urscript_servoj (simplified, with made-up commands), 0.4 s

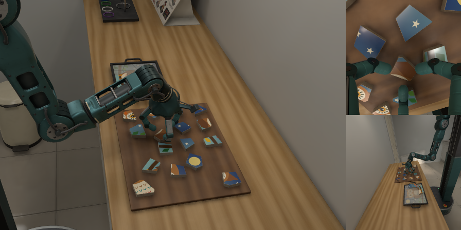R joints -18 8 106 15 -77 159, 452 148 31, 1 0 -100, -76 -65 0, 46, tips 0 -31 137, 27 16 136, -27 15 137. Torso joints 746. Base. Camera 346 -717 809, 12 77 -63, 99 -9 7
servoj([-0.3118, 0.1343, 1.8578, 0.2565, -1.3366, 2.7681])
rq_move(176)
set_thumb([0.000, -0.031, 0.137])
set_index([0.027, 0.016, 0.136])
set_middle([-0.027, 0.015, 0.137])
set_torso([0.746])
set_base([0.000, 0.000, 0.0000])

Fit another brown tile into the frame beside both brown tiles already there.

servoj([-0.3129, 0.1221, 1.8120, 0.2602, -1.2814, 2.7530])
rq_move(193)
set_thumb([0.000, -0.027, 0.137])
set_index([0.023, 0.013, 0.136])
set_middle([-0.022, 0.013, 0.137])
